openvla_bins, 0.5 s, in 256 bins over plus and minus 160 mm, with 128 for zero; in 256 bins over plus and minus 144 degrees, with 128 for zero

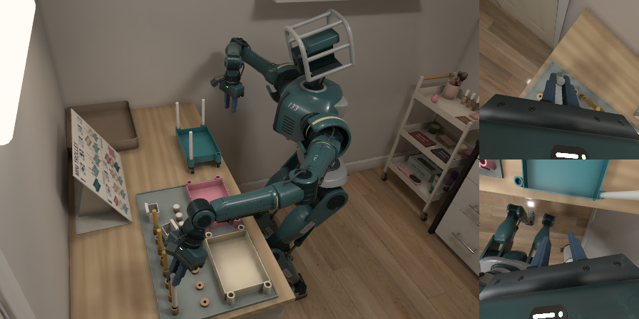R -41 -226 1633, -8 79 61, -66 -50 57, 34. L -176 319 1003, -38 88 29, -71 -48 52, 13. Base. Camera 1049, 7 -79 -61

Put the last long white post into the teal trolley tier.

128 128 128 128 128 128 79 149 75 144 127 133 132 0 128 128 128
